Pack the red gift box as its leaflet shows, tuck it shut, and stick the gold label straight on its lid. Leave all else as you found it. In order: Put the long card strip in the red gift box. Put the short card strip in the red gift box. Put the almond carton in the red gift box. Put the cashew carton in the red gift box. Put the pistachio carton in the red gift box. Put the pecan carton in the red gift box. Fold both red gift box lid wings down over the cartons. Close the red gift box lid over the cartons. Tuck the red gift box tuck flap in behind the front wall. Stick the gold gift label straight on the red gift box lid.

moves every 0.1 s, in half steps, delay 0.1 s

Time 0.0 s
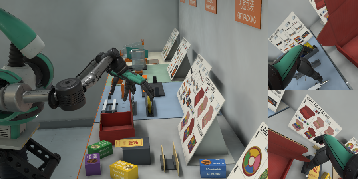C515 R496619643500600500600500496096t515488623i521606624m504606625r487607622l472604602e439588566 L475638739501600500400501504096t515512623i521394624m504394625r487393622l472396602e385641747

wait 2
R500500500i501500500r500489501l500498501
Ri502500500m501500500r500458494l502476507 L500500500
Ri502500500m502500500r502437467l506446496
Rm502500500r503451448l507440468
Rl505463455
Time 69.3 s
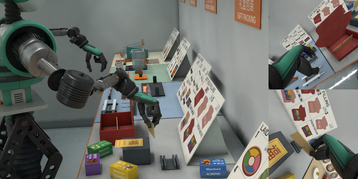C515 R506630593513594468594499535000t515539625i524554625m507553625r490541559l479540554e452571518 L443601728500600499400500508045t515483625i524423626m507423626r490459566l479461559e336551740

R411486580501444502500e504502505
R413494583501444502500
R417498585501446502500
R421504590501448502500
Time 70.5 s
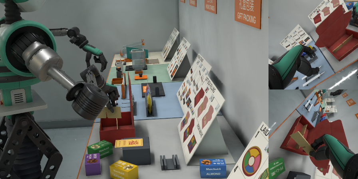C515 R466632650534594495513500599000t515539625i524554625m507553625r490541559l479540554e460590544 L443601728500600500400500508045t515483625i524423626m507423626r490459566l479461559e336551740

R526534605503474500500
R538538595503482500500
R542534574503490500500
R535526549501494502500
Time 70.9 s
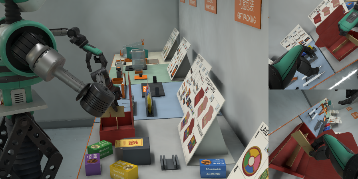C515 R470639671534594502494500600000t516539625i524555625m506552626r490541559l479540554e463593562 L443601728500600500400500508045t515483625i524423626m507423626r490459566l479461559e336551740

R523516525
R512508508
hold
hold
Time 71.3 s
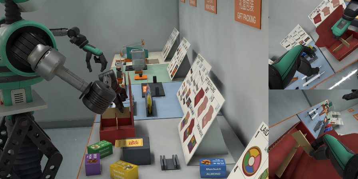C515 R474643679533594503491500600000t516539625i524555625m506552626r490541559l479540554e463593569 L443601728500600500400500508045t515483625i524423626m507423626r490459566l479461559e336551740

hold
hold
R500502500500498500500
R500506500499496498500
R500514500499490498500t499507498i500498500
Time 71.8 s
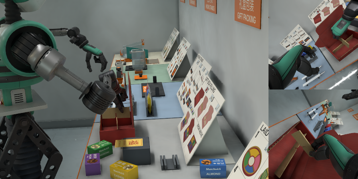C515 R475643678533594503491500600000t516539625i524555625m506552626r490541559l479540554e463594569 L443601728500600499400500508045t515483625i524423626m507423626r490459566l479461559e336551740

R501518502499486498500
R503522500497484500500
R503520500498484501500
R503516500498488501500
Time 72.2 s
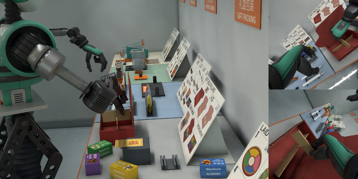C515 R475646679534594505483501599000t515539625i524554625m506551626r490541559l479540554e464593569 L443601728500600500400500508045t515483625i524423626m507423626r490459566l479461559e336551740

R502510499500494500500
hold
hold
hold
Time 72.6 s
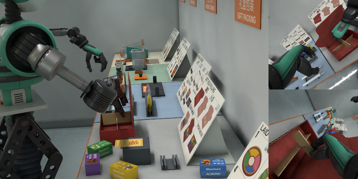C515 R475649679533594506477501597000t515538625i524554625m506551626r490541559l479540554e464592569 L443601728500600500400500508045t515483625i524423626m507423626r490459566l479461559e336551740

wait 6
R500500500498498501500
R500500500500498503500
R501502502499500506500
R503504500501500507500
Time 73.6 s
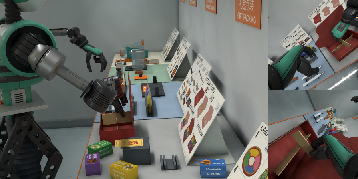C515 R475649679533594506476502597000t515538625i524554625m506551626r490541559l479540554e464592569 L443601728500600500400500508045t515483625i524423626m507423626r490459566l479461559e336551740

R500508500
R502512499
R500514500
R500514500
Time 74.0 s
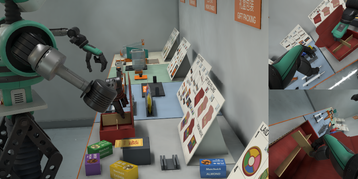C515 R475650679530595506476501597000t515538625i524554625m506551626r490541559l479540554e464592569 L443601728500600500400500508045t515483625i524423626m507423626r490459566l479461559e336551740

R499516498
R499516498
R500510500
R500506500
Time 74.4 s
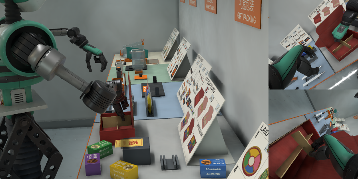C515 R475654679530595506476501597000t515538625i524554625m506551626r490541559l479540554e464593570 L443601728500600500400500508045t515483625i524423626m507423626r490459566l479461559e336551740

R500502500
hold
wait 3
R500502500
R500508500
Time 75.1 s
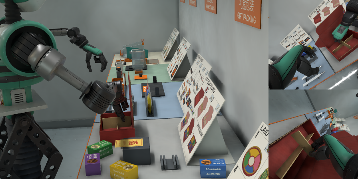C515 R475654679530595507476501597000t515538625i524554625m506551626r490541559l479540554e463594570 L443601728500600500400500508045t515483625i524423626m507423626r490459566l479461559e336551740

R500514500
R500520500
R500524500
R499526498
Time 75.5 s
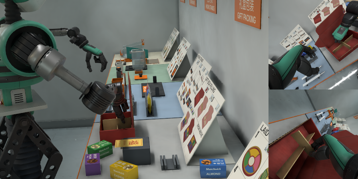C515 R475657679530595506476501597000t515538625i524554625m506551626r490541559l479540554e463594570 L443601728500600500400500508045t515483625i524423626m507423626r490459566l479461559e336551740

R499524498
R500522500
R500516500
R500510500
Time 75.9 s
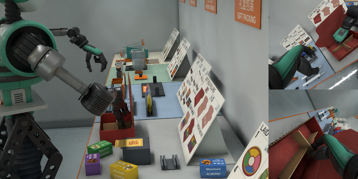C515 R475662679530595507476501597000t515538625i524554625m506551626r490541559l479540554e461596571 L443601728500600500400500508045t515483625i524423626m507423626r490459566l479461559e336551740

R500504500
hold
hold
hold
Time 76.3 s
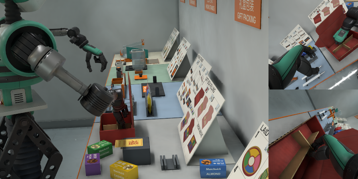C515 R475664679530595507476501597000t515538625i524554625m506551626r490541559l479540554e461596571 L443601728500600500400500508045t515483625i524423626m507423626r490459566l479461559e336551740

hold
Rt499504499m500498499
Rt499500500i500499500m500499500
Rt500499500i500501500m500501500
Rt500499500i500502500m500502500
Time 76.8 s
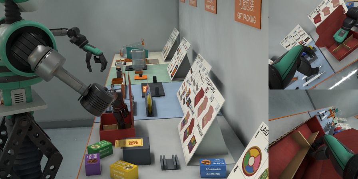C515 R475664679530595507476501597001t515537625i524554626m506552626r490541559l479540554e461596571 L443601728500600500400500508045t515483625i524423626m507423626r490459566l479461559e336551740

Rt500498500i500503500m500503500
Rt500497500i500504500m500503500
Rt500493499i500508500m500509499r500500502l500500502
Rt500491499i500510500m500512499r500498503l500500503
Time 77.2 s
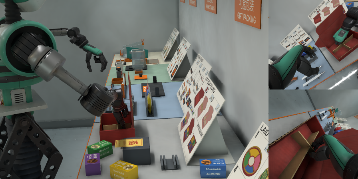C515 R475664679530595507476501597007t515535625i524558625m506555626r490541559l479540554e461596571 L443601728500600500400500508045t515483625i524423626m507423626r490459566l479461559e336551740

Rt500493499i500507500r500498503l500500503
Rr500499503
Rt500499500l500500502
Rr500500502
R500496500r500500502
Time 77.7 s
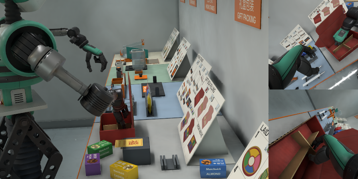C515 R475664679530595507476501597025t515527624i524567625m506567625r490540564l478540558e461596571 L443601728500600500400500508045t515483625i524423626m507423626r490459566l479461559e336551740

R500488500l500499501
R500476500r500501501l501499501
R500462500l501499501e513482494
R500462500
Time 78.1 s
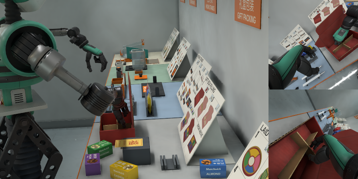C515 R475660679530595507476501597025t515527624i524567625m506567625r490540566l479539559e461596571 L443601728500600499400500508045t515483625i524423626m507423626r490459566l479461559e336551740

R500470500
R499484498
hold
hold
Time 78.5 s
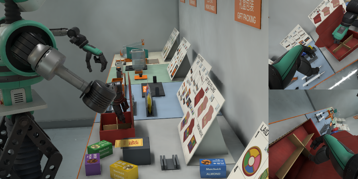C515 R475655679530595507476501597025t515527624i524567625m506567625r490540566l479539559e463593570 L443601728500600499400500508045t515483625i524423626m507423626r490459566l479461559e336551740

hold
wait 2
R500490500t500494500i500506500m500506500
R500480500t500489500i500511500m500511500
R500464500t500484500i500516500m500515500
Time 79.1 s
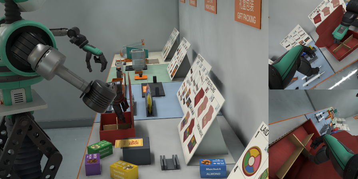C515 R475654679530595507476501597031t515524624i524570625m506570625r490540566l479539559e464593570 L443601728500600499400500508045t515483625i524423626m507423626r490459566l479461559e336551740

R496456495t500483500i500517500m500517500
R485456479t500482500i500517500m500517500
R473466457498502501500t500482500i499515500m500517500
R467474434498506501500t500484499i499512500m500516500
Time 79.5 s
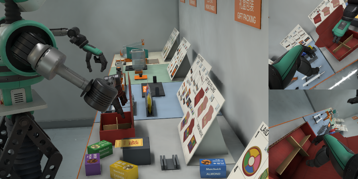C515 R473646676530595507476501597075t515502625i524592626m506592625r490540566l479539559e465591567 L443601728500600499400500508045t515483625i524423626m507423626r490459566l479461559e336551740

R464478418500508503500
R467484403500514503500i500506499
R476488394500520503500
R488488386500528503500
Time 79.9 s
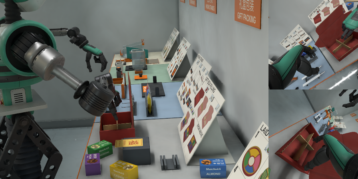C515 R467642659529596505484500599096t515490624i523604625m506605625r490540566l479539559e463589552 L443601728500600499400500508045t515483625i524423626m507423626r490459566l479461559e336551740

R496490384498532504500
R509492384498538504500
R522492387499542506500
R534492390499546506500
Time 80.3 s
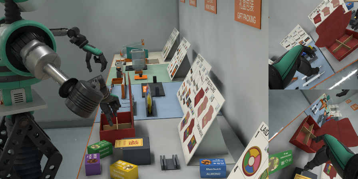C515 R467640636527596498508500600096t515489623i524605625m506605625r490540566l479539559e456583531 L443601728500600499400500508045t515483625i524423626m507423626r490459566l479461559e336551740

R544494392499548506500
R553496397499552506500
R561496401502554506500
R571496406502554506500
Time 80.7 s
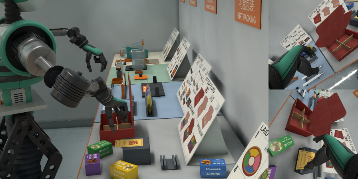C515 R476638614521597491541500591096t515489623i524605625m506605625r490540566l479539559e450569516 L443601728500600499400500508045t515483625i524423626m507423626r490459566l479461559e336551740

R577496411504554505500
R584498416503556503500
R588500421503554503500
R594500426504552505500
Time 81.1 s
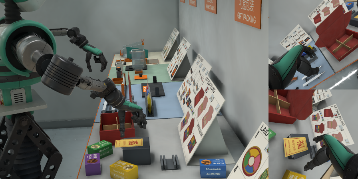C515 R492638596513598487572500569096t515489623i524605625m506605625r490540566l479539559e446558510 L443601728500600499400500508045t515483625i524423626m507423626r490459566l479461559e336551740

R595502430505552503500
R599504435504552502500
R601506441504548502500
R605508446504544499500
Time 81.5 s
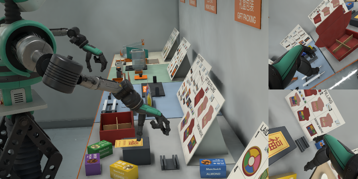C515 R511639582505599487592501539096t515489623i524605625m506605625r490540566l479539559e446557510 L443601728500600500400500508045t515483625i524423626m507423626r490459566l479461559e336551740

R606510450504542499500e524538527
R608514456504540499500e532542536
R609516463504536499500
R608524469502532499500
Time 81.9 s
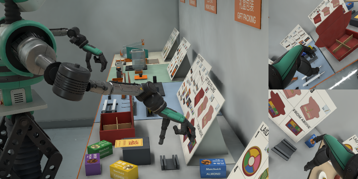C515 R533642573500599489599501511096t515489623i523605625m506605625r490540566l479539559e451565515 L443601728500600500400500508045t515483625i524423626m507423626r490459566l479461559e336551740

R611526475502528499500
R607532483502520499500
R598536490500514497500
R572530500
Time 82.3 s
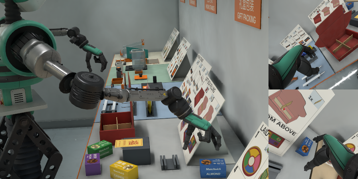C515 R555647568498600491600502493096t515489623i523605625m506605625r490540566l479539559e459575528 L443601728500600500400500508045t515483625i524423626m507423626r490459566l479461559e336551740

R545520505
R521510504
hold
R500500500499500498500
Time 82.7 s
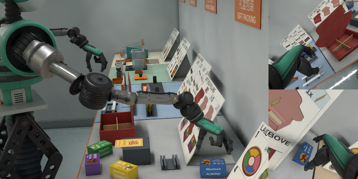C515 R563651568499600491600501491096t515489623i524605625m506605625r490540566l479539559e464580540 L443601728500600500400500508045t515483625i524423626m507423626r490459566l479461559e336551740

hold
hold
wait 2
R500508500
R501518502502498499500
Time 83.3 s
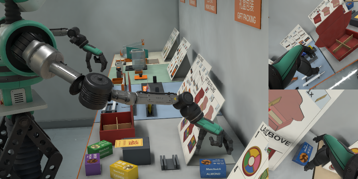C515 R563651568499600491600500491096t515489623i524605625m506605625r490540566l479539559e465580540 L443601728500600500400500508045t515483625i524423626m507423626r490459566l479461559e336551740

R501532502
R501542502
R501544502500498500500
R501538502
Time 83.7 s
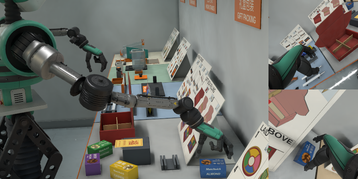C515 R563657568499600491600500491096t515489623i523605625m506605625r490540566l479539559e465582543 L443601728500600500400500508045t515483625i524423626m507423626r490459566l479461559e336551740

R502524499
R500514500
R500506500
hold
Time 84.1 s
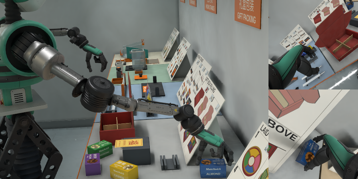C515 R563663569499600491600500492096t515489623i524605625m506605625r490540566l479539559e465584546 L443601728500600500400500508045t515483625i524423626m507423626r490459566l479461559e336551740

hold
Rt501500500
hold
Rt500508501i500495501m500495500
hold
Rt500502501i500495500m500495500
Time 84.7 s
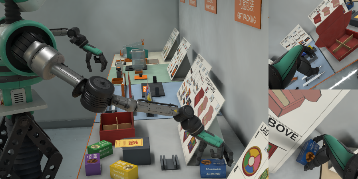C515 R563663569500600491600500492096t515491624i523603625m506604625r490540566l479539559e465584546 L443601728500600500400500508045t515483625i524423626m507423626r490459566l479461559e336551740

Ri500501500m500495500
Ri500501500m500495500
Rt500503500i500498500m500499500
Rt500508502i500494501m500499501r500500499l500500499
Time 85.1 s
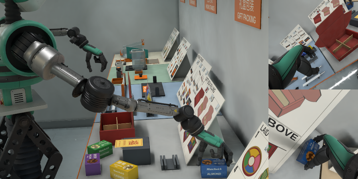C515 R563663569499600491600500492093t515492624i524602625m506598625r490540566l479539559e465584546 L443601728500600500400500508045t515483625i524423626m507423626r490459566l479461559e336551740

Rt500512502i500494501m500496500r500500497l500500497
Rt500513502i500494501m500494500
Rt500512502r500500497l501500497
R500496500t500510502m500494500r500500497
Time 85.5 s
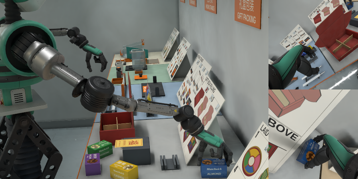C515 R563663569499600491600500492089t515495625i524599626m506598625r490540563l479539557e465584546 L443601728500600500400500508045t515483625i524423626m507423626r490459566l479461559e336551740

R500490500l501501498
R499478498r500500497l500500498
R496466498
R485456494500494500500t500511502r499500497l500500498
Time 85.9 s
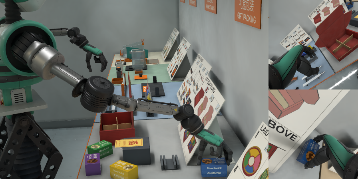C515 R563662569500600491600500492089t515494625i524598626m506598625r491540560l479540554e465584545 L443601728500600500400500508045t515483625i524423626m507423626r490459566l479461559e336551740

R467452491500484500500e480470431
R444450489500474500500e468458410
R424448492501468502500r500501499l500501499 L499498498
R409448499501462502500
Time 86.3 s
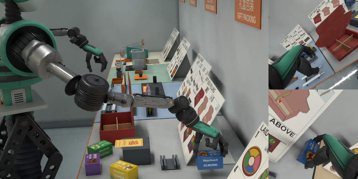C515 R558653567501600491600499502089t515495625i524598626m506598625r490540558l479540552e461578532 L443601728500600499400500508045t515483625i524423626m507423626r490459566l479461559e336551740

R401448505501458502500
R396452515500456503500r500501499l500501499
R394456522500454503500
R395458529501452502500
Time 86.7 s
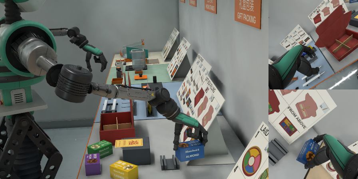C515 R539642568503600492596499529089t515495625i524598626m506598625r490541557l478541551e451564515 L443601728500600499400500508045t515483625i524423626m507423626r490459566l479461559e336551740

R396460533501452502500r500502499
R398464539500452503500
R400468545500452503500
R402468554501454502500
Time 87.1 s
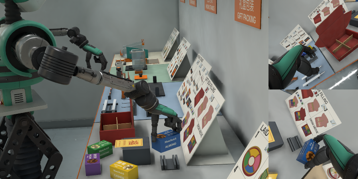C515 R518634574506600493581499558089t515495625i524598626m506598625r490543556l478542551e444549507 L443601728500600499400500508045t515483625i524423626m507423626r490459566l479461559e336551740

R405470561501454502500
R409474566500454503500
R414478572500456503500
R419482578501458502500
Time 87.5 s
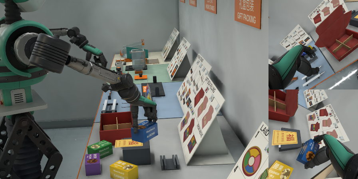C515 R499628586508600495559500581089t515495625i524598626m506598625r490543556l478542551e440541506 L443601728500600500400500508045t515483625i524423626m507423626r490459566l479461559e336551740

R423484586501460502500
R427488588501462502500
R433490593501466502500
R440494595500468500500
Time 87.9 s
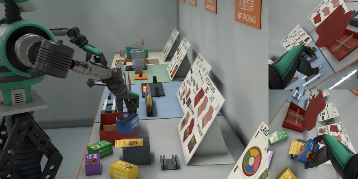C515 R483625602508600497534500594089t515495625i524598626m506598625r490543556l478542551e443547507 L443601728500600500400500508045t515483625i524423626m507423626r490459566l479461559e336551740

R444496599500470500500e545594546
R450500600501472502500e545596559
R455504603501476502500e546596576
R459508605500480500500
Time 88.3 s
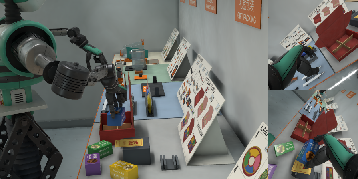C515 R472625622508600499513500599089t515495625i524598626m506598625r490543556l478542551e452566516 L443601728500600500400500508045t515483625i524423626m507423626r490459566l479461559e336551740

R463510607502482499500
R469514608502484499500
R475518608502486499500
R479520610500490500500t501510502i499494501
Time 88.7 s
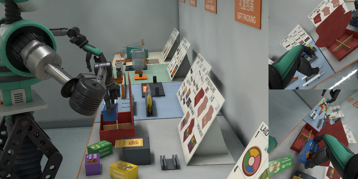C515 R464627643508600500500500600089t515495625i524598626m506598625r490543556l478542551e459584535 L443601728500600500400500508045t515483625i524423626m507423626r490459566l479461559e336551740

R483524609500492500500
R489528607502494499500
R493532606503494500500
R498536602
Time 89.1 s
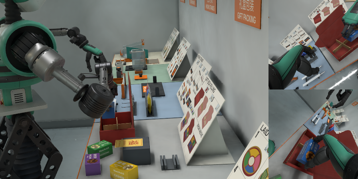C515 R460632666508600500493501600089t515494625i523598626m506598625r490543556l478542551e462593558 L443601728500600500400500508045t515483625i524423626m507423626r490459566l479461559e336551740

R503538598
R506534580
R506526555
R504516527
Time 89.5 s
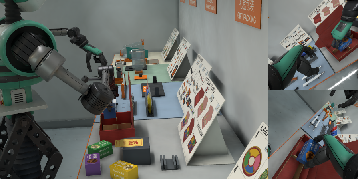C515 R460640685508600500491501600089t515494625i523598626m506598625r490543556l478542551e461596577 L443601728500600500400500508045t515483625i524423626m507423626r490459566l479461559e336551740

R503506510
hold
R502498499502500499500
Rt499510501
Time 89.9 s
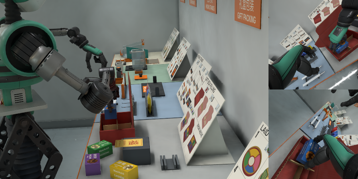C515 R460642689508600501492500600089t515494625i523598626m506598625r490543556l478542551e460597581 L443601728500600500400500508045t515483625i524423626m507423626r490459566l479461559e336551740

hold
hold
hold
hold
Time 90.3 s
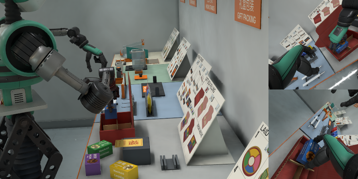C515 R461642689508600501492500600088t515495624i523598626m506598625r490543556l478542551e460597580 L443601728500600499400500508045t515483625i524423626m507423626r490459566l479461559e336551740

R493504501
R485510504
R481520505500500497500
R483530504
R490538500
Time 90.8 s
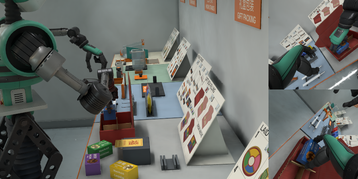C515 R459644690509600501492499600088t515495624i523598626m506598625r490543556l478542551e459598581 L443601728500600500400500508045t515483625i524423626m507423626r490459566l479461559e336551740

R500536497
R507532497
R507528497
R503528497
